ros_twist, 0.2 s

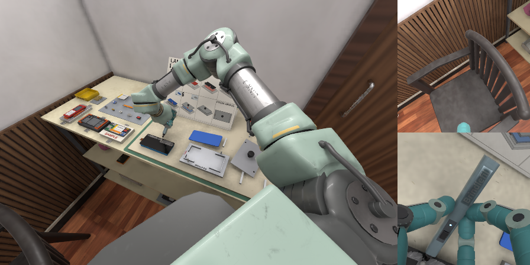R 616 -223 93, 36 -43 -83, -82 -57 -5, 9, tips 0 -19 146, 6 7 143, -6 7 143. L 353 489 335, 79 20 -58, 35 -92 16, 142, tips 0 82 147, 71 -41 147, -71 -41 147. Base. Head -33 47. Camera 93 -43 577, 57 -38 -73, -55 -83 0

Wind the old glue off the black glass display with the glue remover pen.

right_twist: {linear: {x: -0.017, y: -0.012, z: 0.003}, angular: {x: 0.00, y: 0.00, z: 0.00}}
right_gripper: {position: 0.000}
right_thumb: {thumb_x: 0.000, thumb_y: 0.000, thumb_z: 0.000}
right_index: {index_x: 0.000, index_y: 0.000, index_z: 0.000}
right_middle: {middle_x: 0.000, middle_y: 0.000, middle_z: 0.000}
left_twist: {linear: {x: 0.000, y: 0.000, z: 0.000}, angular: {x: 0.00, y: 0.00, z: 0.00}}
left_gripper: {position: 0.142}
left_thumb: {thumb_x: 0.000, thumb_y: 0.000, thumb_z: 0.000}
left_index: {index_x: 0.000, index_y: 0.000, index_z: 0.000}
left_middle: {middle_x: 0.000, middle_y: 0.000, middle_z: 0.000}
cmd_vel: {linear: {x: 0.000, y: 0.000}, angular: {z: 0.00}}
head: {pan: 0.00, tilt: 0.00}
